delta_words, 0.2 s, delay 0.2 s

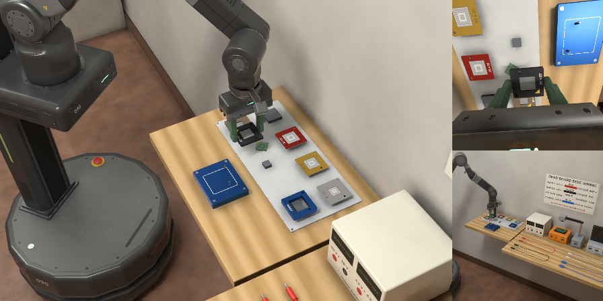R -4 987 997, 0 100 0, -90 0 -44, 58. Camera 1054, -4 72 69, 100 5 0

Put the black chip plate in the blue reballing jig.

R left 48 near 79 tipaway 0 close 5
